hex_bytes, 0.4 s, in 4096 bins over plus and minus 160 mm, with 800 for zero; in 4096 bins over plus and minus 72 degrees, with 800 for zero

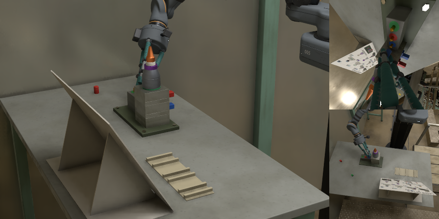R -84 594 1702, -23 68 -70, 22 74 64, 23. Camera 719, -1 38 93, 100 2 0

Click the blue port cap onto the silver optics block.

81A85C84881680C7F3FFF
